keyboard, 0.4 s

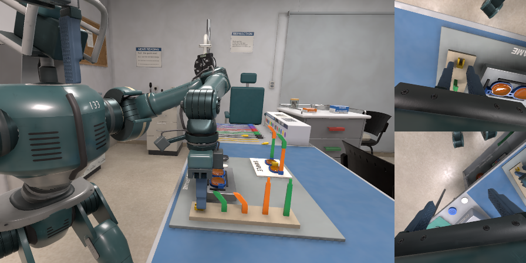R -188 -4 228, 0 100 0, 57 0 82, 110. L 17 256 441, 3 100 0, 9 -1 100, 28. Base. Camera 300, 1 23 97, 100 -3 0

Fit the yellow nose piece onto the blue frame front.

L> f9
